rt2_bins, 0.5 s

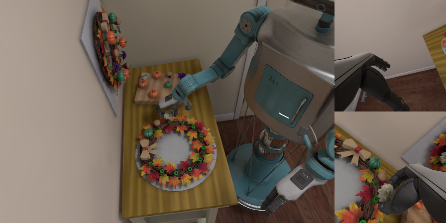R 431 -337 119, 0 0 -100, 77 -63 0, 47, tips 15 15 124, 21 78 125, 4 77 125. L 421 250 357, 0 0 -100, -100 0 0, 96, tips 15 12 123, 21 -106 124, 4 -106 125. Base. Camera 743 291 1046, -27 -55 -79, -83 55 -10

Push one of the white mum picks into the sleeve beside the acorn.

0 128 128 98 128 128 128 133 128 128 128 128 128 128 128 128 128 128 128 128 128 128 128 0 128 128 128 128 128 128 128 128 128 128 128 128
